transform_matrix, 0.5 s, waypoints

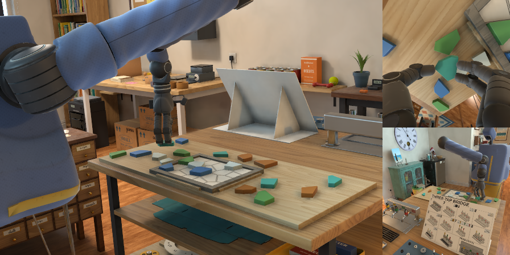R 598 102 907, 0 0 -100, -66 -75 0, 42, tips 0 -35 159, 15 30 160, -15 30 160. Camera -273 -1321 1341, 55 80 -23, 81 -58 -6
matrix: 0.754 -0.657 -0.001 0.598 -0.657 -0.754 -0.005 0.102 0.002 0.005 -1.000 0.907; gripper: 0.042; thumb: 0.000 -0.035 0.159; index: 0.015 0.030 0.160; middle: -0.015 0.030 0.160

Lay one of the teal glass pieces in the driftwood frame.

matrix: -0.091 -0.996 -0.020 0.557 -0.996 0.091 0.002 -0.022 -0.001 0.020 -1.000 0.906; gripper: 0.027; thumb: 0.000 -0.031 0.158; index: 0.015 0.027 0.159; middle: -0.015 0.027 0.159
